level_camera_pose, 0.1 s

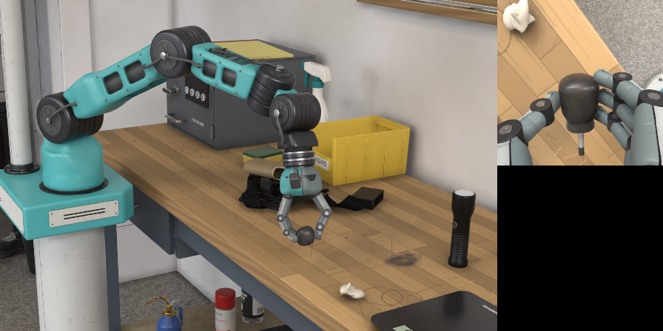R 110 584 1439, 9 96 -27, -99 12 9, 29, tips 0 -23 122, 19 19 123, 0 21 123, -19 16 123. Camera 667, 0 30 95, 100 -1 0
R527646610509596473401512509029t500500500i500500500m500500500r500500500

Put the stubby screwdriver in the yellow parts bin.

R528636618513595472401514500014t500516495i500493498m500490498r500491497
